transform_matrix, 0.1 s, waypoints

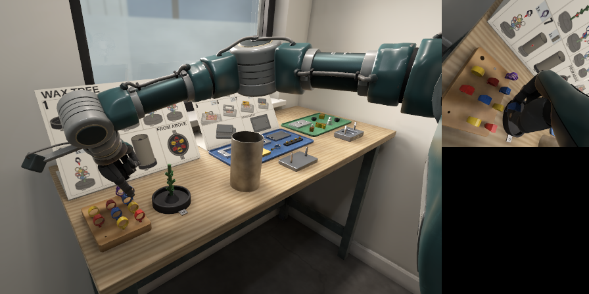R 599 35 83, -26 -28 -92, 91 -40 -13, 0, tips 15 41 123, 17 52 124, 6 43 68, -9 40 60, -21 40 55. Camera 142 304 414, 55 -73 -41, -79 -61 2
matrix: 0.333 0.905 -0.264 0.599 0.870 -0.402 -0.285 0.035 -0.364 -0.135 -0.922 0.083; gripper: 0.000; thumb: 0.015 0.041 0.123; index: 0.017 0.052 0.124; middle: 0.006 0.043 0.068; ring: -0.009 0.040 0.060; little: -0.021 0.040 0.055

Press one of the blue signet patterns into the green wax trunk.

matrix: 0.283 0.887 -0.365 0.607 0.817 -0.422 -0.392 0.003 -0.502 -0.187 -0.844 0.086; thumb: 0.016 0.050 0.119; index: 0.018 0.043 0.120; middle: 0.006 0.043 0.065; ring: -0.009 0.041 0.057; little: -0.021 0.040 0.053
